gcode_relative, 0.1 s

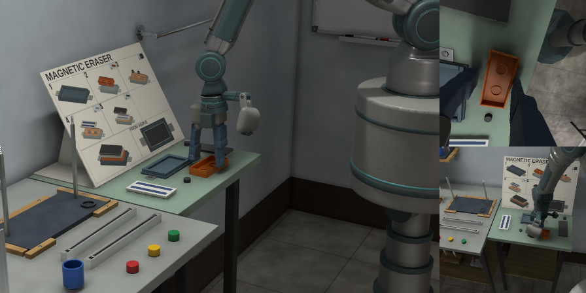R 302 428 28, -10 -3 -99, -94 -32 11, 62. Camera -1017 1556 691, 71 -61 -34, -65 -76 2

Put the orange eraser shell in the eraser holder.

G91 G1 X0.1 Y-0.1 Z-1.0
